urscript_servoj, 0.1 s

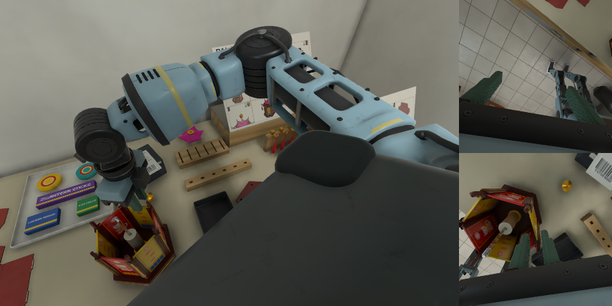R joints 112 26 -104 101 92 -77 35, 460 -89 956, 0 0 -100, 64 -77 0, 20. L joints 130 90 -82 132 -69 112 -134, 279 403 1147, 0 0 -100, 0 -100 0, 110. Torso joints 473. Base. Head -45 46. Camera 125 -56 1394, 49 -49 -72, -71 -71 0
servoj([1.9567, 0.4459, -1.8198, 1.7576, 1.6032, -1.3490, 0.6069]) # right
rq_move(208) # right
servoj([2.2734, 1.5694, -1.4364, 2.3007, -1.2028, 1.9573, -2.3365]) # left
rq_move(0) # left
set_torso([0.473])
set_base([0.000, 0.000, 0.0000])
set_head([-0.7845, 0.8086])

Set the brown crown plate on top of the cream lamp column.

servoj([1.9763, 0.5185, -1.8134, 1.8555, 1.6060, -1.3619, 0.7005]) # right
rq_move(145) # right
servoj([2.2737, 1.5679, -1.4360, 2.3019, -1.2018, 1.9574, -2.3337]) # left
set_base([0.000, 0.000, 0.0002])
